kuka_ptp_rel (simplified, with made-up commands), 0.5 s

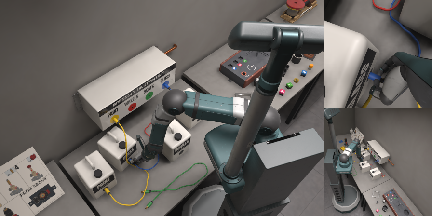R joints -64 77 96 -17 141, 293 496 41, -1 85 -53, 31 -51 -80, 2, tips 18 34 106, 18 59 109, 6 45 63. Torso joints 824. Base. Camera -453 564 1469, 58 -18 -79, -30 -95 0

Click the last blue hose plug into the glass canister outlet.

PTP_REL {A1 0.06, A2 -0.12, A3 -0.11, A4 0.27, A5 0.16}
GRIP(0.0)
SET_base({forward 0.2, left 0.0, turn_left -0.05})
